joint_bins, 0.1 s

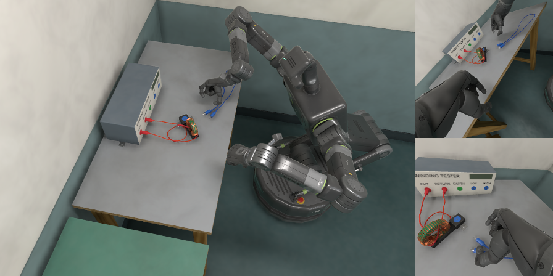R joints 152 34 -103 118 -95 94 -34, 545 -122 904, 34 30 -89, 53 -84 -8, 35, tips 15 12 112, 15 81 113, 6 43 74, -10 40 66, -21 39 59. L joints 156 60 -110 96 -48 74 160, 519 237 942, -9 -6 -99, -54 84 0, 12, tips 15 -28 124, 15 -66 126, 6 -44 74, -10 -40 66, -21 -39 60. Torso joints 70. Base. Camera 826 852 2056, -16 -55 -82, -96 27 1

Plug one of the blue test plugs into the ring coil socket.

127 131 130 134 124 123 121 92 128 128 128 128 128 128 128 128 128 128 128 128 128 128 128 128 128 128 128 128 128 128 31 128 128 128 128 128 128 128 128 128 128 128 128 128 128 128 128 128 128 128
